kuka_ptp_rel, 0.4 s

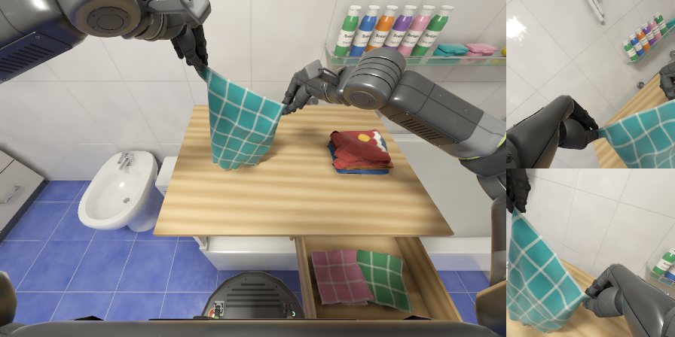R joints 80 47 -65 115 55 -62 64, 524 -89 1068, 19 40 -90, 95 16 27, 0, tips 14 39 125, 22 48 125, 4 47 125, -13 47 122, -28 49 109. L joints 109 44 -77 114 61 -76 60, 518 112 1185, 35 -9 -93, -91 21 -36, 0, tips 14 -39 125, 21 -51 126, 4 -47 126, -13 -47 122, -28 -49 110. Torso joints 283. Base. Head 0 50. Camera 93 0 1366, 61 0 -80, 0 -100 0

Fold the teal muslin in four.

R: PTP_REL {A1 5.60, A2 0.87, A3 -1.21, A4 3.93, A5 -0.59, A6 -6.36, A7 -0.45}
L: PTP_REL {A1 -1.13, A2 2.55, A3 0.02, A4 3.62, A5 -0.39, A6 0.42, A7 0.67}
